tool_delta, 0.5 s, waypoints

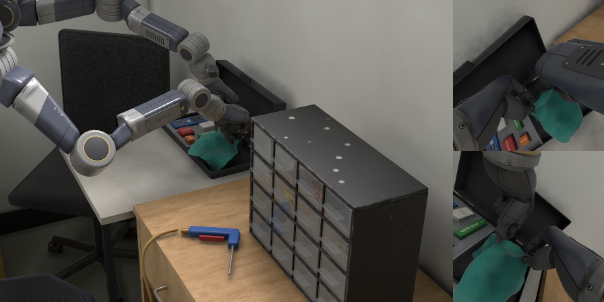R 18 932 1796, 10 98 18, 79 -19 58, 0, tips 15 37 126, 25 50 126, 6 51 127, -10 43 56, -22 42 51. L -19 926 1859, -18 96 -19, -92 -24 -32, 0, tips 15 -39 124, 24 -50 125, 6 -50 125, -10 -43 56, -22 -42 51. Base. Camera 996, 0 48 88, 100 0 0

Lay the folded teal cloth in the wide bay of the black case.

R498516523495499502500t501513496i498494498m499494497r500500500l500500500 L492472513503499503500t501491497i498505499m500504498r500500500l500500500 B500501500
